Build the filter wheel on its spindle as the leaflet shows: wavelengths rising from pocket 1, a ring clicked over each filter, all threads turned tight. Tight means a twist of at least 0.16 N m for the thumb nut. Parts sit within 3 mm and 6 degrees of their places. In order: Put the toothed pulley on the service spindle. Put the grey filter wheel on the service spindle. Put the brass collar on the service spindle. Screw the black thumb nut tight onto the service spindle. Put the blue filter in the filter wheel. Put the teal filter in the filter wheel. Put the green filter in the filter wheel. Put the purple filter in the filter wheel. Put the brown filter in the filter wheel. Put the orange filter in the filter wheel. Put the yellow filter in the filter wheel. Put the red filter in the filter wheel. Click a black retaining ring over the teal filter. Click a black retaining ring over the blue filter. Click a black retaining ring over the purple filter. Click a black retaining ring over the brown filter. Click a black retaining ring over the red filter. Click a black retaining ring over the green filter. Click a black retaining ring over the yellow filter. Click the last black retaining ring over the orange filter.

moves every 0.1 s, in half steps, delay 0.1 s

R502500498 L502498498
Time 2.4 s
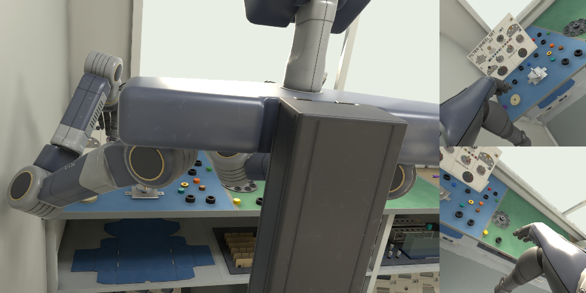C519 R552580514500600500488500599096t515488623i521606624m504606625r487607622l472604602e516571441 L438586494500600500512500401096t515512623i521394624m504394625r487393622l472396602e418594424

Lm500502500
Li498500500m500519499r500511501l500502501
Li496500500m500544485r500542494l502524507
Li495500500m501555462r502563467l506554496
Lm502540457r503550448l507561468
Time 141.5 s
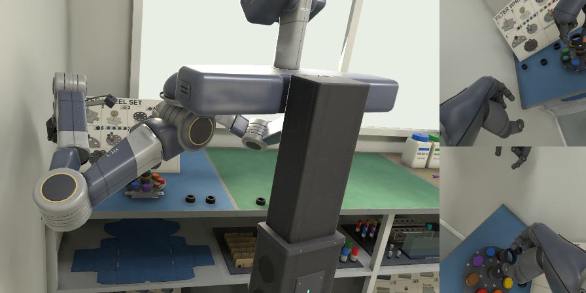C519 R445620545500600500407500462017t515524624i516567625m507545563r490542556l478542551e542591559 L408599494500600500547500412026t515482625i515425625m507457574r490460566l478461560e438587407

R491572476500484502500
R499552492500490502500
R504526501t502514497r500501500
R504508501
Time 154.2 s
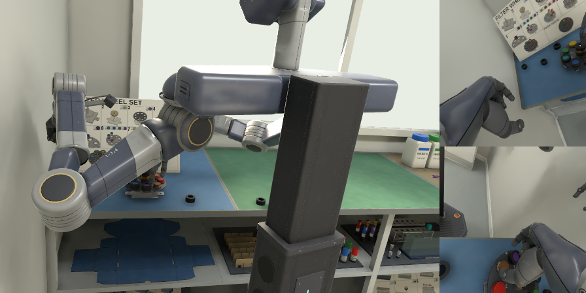C519 R469632543500600501461501408033t515514624i514579625m507544573r490540564l478539558e550596561 L408599495500600500547500412026t515482625i515425625m507457574r490460566l478461560e438587407

R621510518500520500500t500501500r500500502e620556508
R619512518498520500500m500500501l501500501e618552496
R619512518498520500500e612550479
R619514518500520498500e607548464
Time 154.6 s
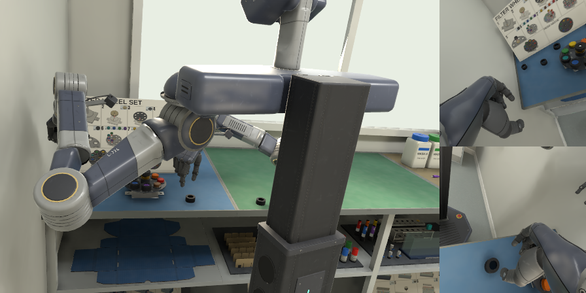C519 R494634548499600500447500415032t515514624i514579625m507544574r490540566l479539559e576608560 L408599495500600500547500412026t515482625i515425625m507457574r490460566l478461560e438587407

R620514520500520498500e600544452
R620514520500520498500e594542441
R620514520500518498500e587536432
R618514520500518498500e594516441
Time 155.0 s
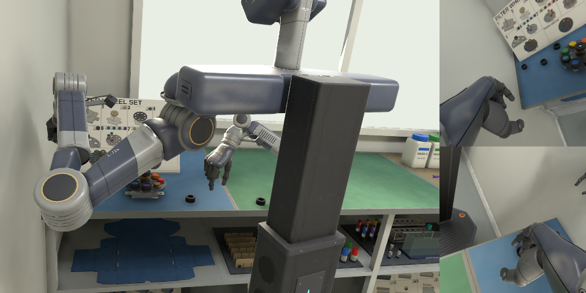C519 R520637552499600501434500425032t515515624i514579625m507544574r490540566l479539559e598618547 L408599495500600500547500412026t515482625i515425625m507457574r490460566l478461560e438587407

R618516520498518498500e605494449
R618516520498520498500e607480449
R610514519500518498500e587482444
R595516516500514498500e574478451
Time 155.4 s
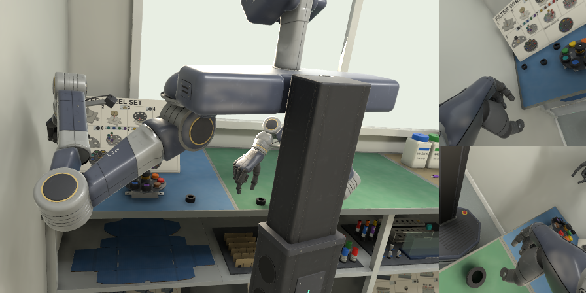C519 R544640556500600501424500435032t515515624i514579625m507544574r490540566l479539559e619616534 L408599495500600500547500412026t515482625i515425625m507457574r490460566l478461560e438587407

R567518510498510500500e550480463
R542518506498506500500
R520512503
hold
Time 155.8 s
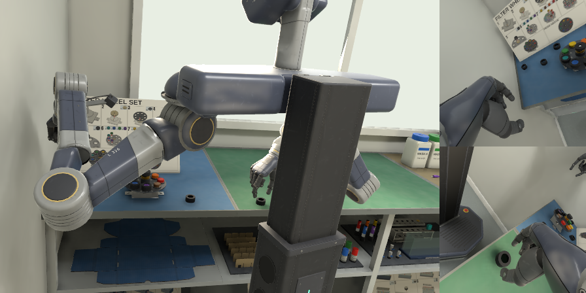C519 R554643558499600500421499439032t515515624i514579625m507544574r490540566l479539559e626614527 L408599495500600500547500412026t515482625i515425625m507457574r490460566l478461560e438587407

hold
hold
R500512498t500504500i501496500
R500524498502502500500t500505500i501495500
